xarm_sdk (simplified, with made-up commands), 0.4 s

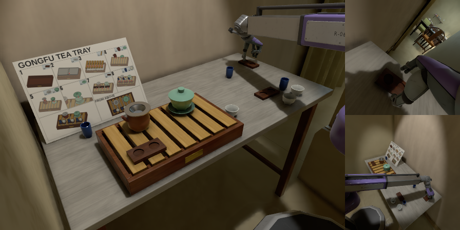R 746 -427 47, 0 0 -100, -13 -99 0, 70, tips 15 5 122, 24 90 123, 7 90 123, -9 31 78, -18 32 70. Base. Camera 55 735 575, 62 -53 -58, -66 -75 -3
arm.set_servo_cartesian([745.9, -426.8, 47.1, 179.9, 0.3, -7.5])
arm.set_gripper_position(636)
arm.move_thumb(14.9, 5.0, 122.3)
arm.move_index(24.1, 89.7, 122.8)
arm.move_middle(6.5, 89.7, 123.1)
arm.move_ring(-9.1, 31.1, 78.3)
arm.move_little(-18.1, 32.2, 69.8)
base.move(0.0, 0.0, 0.0)

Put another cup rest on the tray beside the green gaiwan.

arm.set_servo_cartesian([744.9, -424.5, 27.4, 180.0, -0.2, -7.5])
arm.set_gripper_position(638)
arm.move_thumb(15.0, 5.1, 122.3)
arm.move_index(24.0, 89.7, 122.8)
arm.move_middle(6.5, 90.2, 123.1)
arm.move_ring(-8.7, 30.5, 76.9)
arm.move_little(-17.8, 32.5, 70.6)
